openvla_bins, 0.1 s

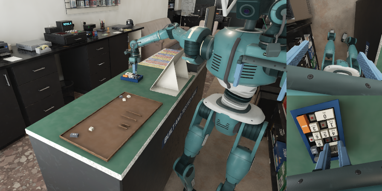R -64 -188 1458, -2 88 47, 37 -43 82, 17. L 334 -20 552, -2 88 48, -72 -35 61, 110. Base. Camera 1440, 2 -88 -48

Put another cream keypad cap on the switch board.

128 128 128 128 128 128 19 128 128 128 128 128 128 255 128 128 128
